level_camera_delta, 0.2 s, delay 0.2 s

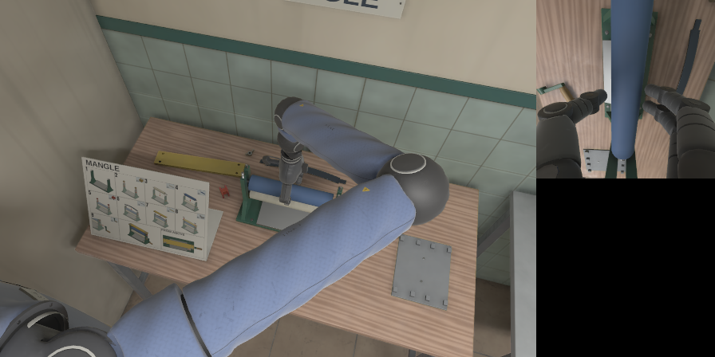R 45 1164 687, 1 100 -1, 29 0 96, 61, tips 0 -42 176, 15 41 178, -15 41 178. Base. Camera 2125, -2 85 53, 100 2 0

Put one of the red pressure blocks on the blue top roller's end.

R493412500500498500484t500508500i500492500m500490500 B500500500
